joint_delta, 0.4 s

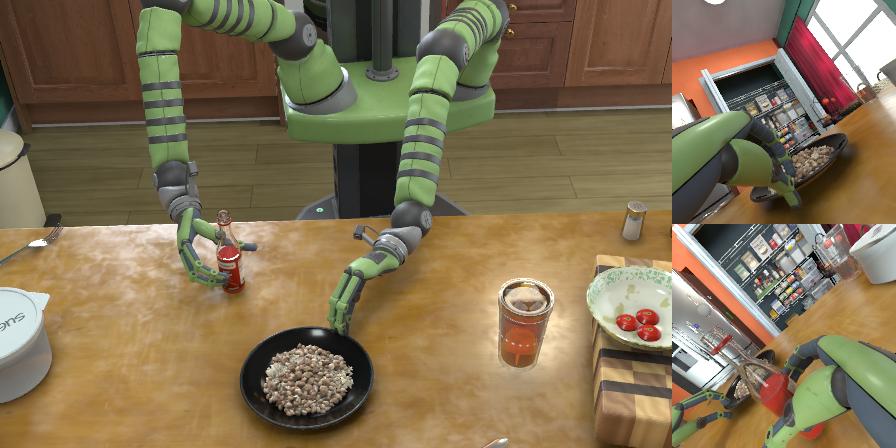R joints 40 37 7 107 116 46 -89, 704 -409 59, 55 78 -30, 81 -58 -1, 86, tips 15 -9 143, 23 91 144, 6 92 143. L joints -34 81 -26 55 -24 -32 27, 884 -231 35, 57 -44 -70, -55 43 -72, 17, tips 15 -25 147, 23 -57 143, 6 -57 143. Torso joints 366. Camera 1958 -346 1139, -77 8 -63, 13 99 -3

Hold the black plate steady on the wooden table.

R482508503507536495470500t500500499i500500500m500500500 L511526505452493519508501t500500500i500500500m500500500
